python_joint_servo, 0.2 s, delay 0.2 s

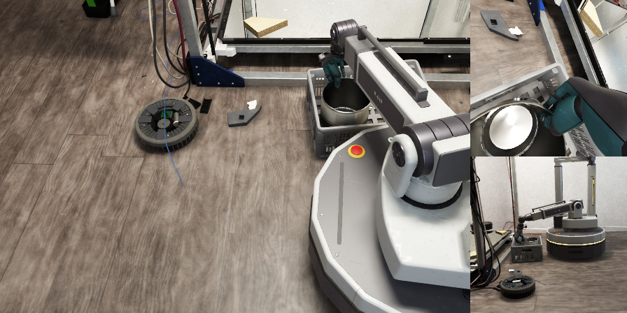R joints 69 79 79 -1 -68 -14, 257 -522 179, -30 32 -90, 50 -75 -43, 4, tips 16 38 121, 21 57 121, 4 56 122, -11 49 118, -27 54 107. Torso joints 12. Camera 302 600 1239, 19 -58 -79, -98 -18 -11
arm.servo_j([1.200, 1.385, 0.079, -0.011, -1.179, -0.251])
arm.gripper.move(0.004)
arm.move_thumb(0.016, 0.038, 0.121)
arm.move_index(0.021, 0.057, 0.121)
arm.move_middle(0.004, 0.056, 0.122)
arm.move_ring(-0.011, 0.049, 0.118)
arm.move_little(-0.027, 0.054, 0.107)
torso.move(0.012)

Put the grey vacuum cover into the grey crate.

arm.servo_j([1.176, 1.496, 0.072, -0.013, -1.278, -0.218])
arm.gripper.move(0.036)
arm.move_thumb(0.015, 0.021, 0.122)
arm.move_index(0.021, 0.074, 0.123)
arm.move_middle(0.004, 0.075, 0.123)
arm.move_ring(-0.012, 0.072, 0.119)
arm.move_little(-0.027, 0.073, 0.108)
